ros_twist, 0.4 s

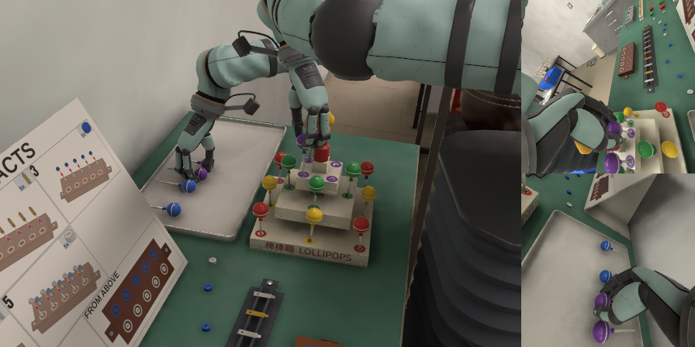R 580 -181 822, -13 -12 -98, 69 70 -17, 18, tips 13 24 104, 20 55 105, 5 54 105. L 388 -53 978, 3 -10 -99, 56 -82 10, 18, tips 12 -22 105, 20 -53 105, 5 -53 105. Base. Camera 403 713 1398, 6 -84 -54, -100 -8 2

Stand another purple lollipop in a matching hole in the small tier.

right_twist: {linear: {x: 0.002, y: 0.000, z: 0.000}, angular: {x: 0.00, y: 0.00, z: 0.00}}
right_gripper: {position: 0.003}
right_thumb: {thumb_x: 0.001, thumb_y: 0.003, thumb_z: -0.001}
right_index: {index_x: -0.001, index_y: -0.008, index_z: -0.001}
right_middle: {middle_x: 0.000, middle_y: -0.003, middle_z: -0.001}
left_twist: {linear: {x: 0.000, y: -0.001, z: -0.029}, angular: {x: 0.00, y: 0.00, z: 0.00}}
left_gripper: {position: 0.005}
left_thumb: {thumb_x: -0.001, thumb_y: 0.029, thumb_z: 0.006}
left_index: {index_x: 0.003, index_y: -0.020, index_z: 0.005}
left_middle: {middle_x: 0.000, middle_y: -0.013, middle_z: 0.004}
cmd_vel: {linear: {x: 0.000, y: 0.000}, angular: {z: 0.000}}
